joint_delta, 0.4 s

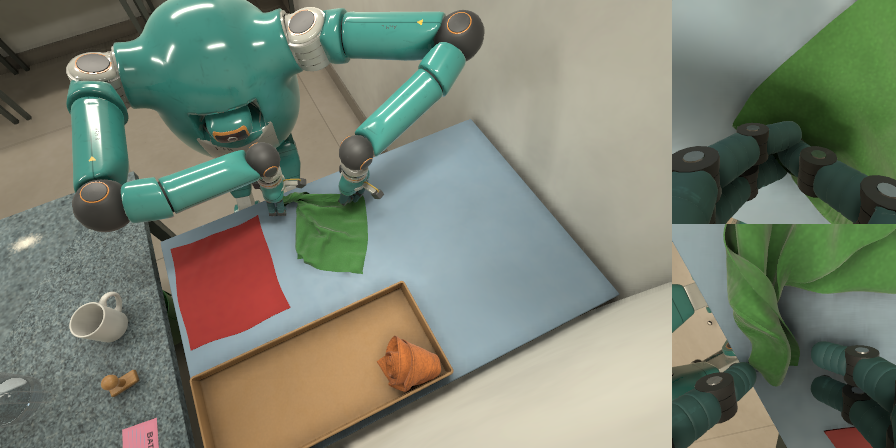R joints 113 26 -87 111 -84 76 -61, 291 62 29, -17 -3 -99, 97 -19 -16, 32, tips 0 -25 145, 12 24 146, -12 24 147. L joints 107 88 -98 134 -86 70 10, 335 261 32, -16 0 -99, 55 -83 -9, 0, tips 0 5 144, 12 2 144, -12 -4 146. Torso joints 404. Base. Camera 804 137 833, -44 7 -89, 25 97 -5

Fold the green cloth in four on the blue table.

R512522514509522516489501t500500500i500501500m500500500 Lt500485492i500508496m500513493 B500500500
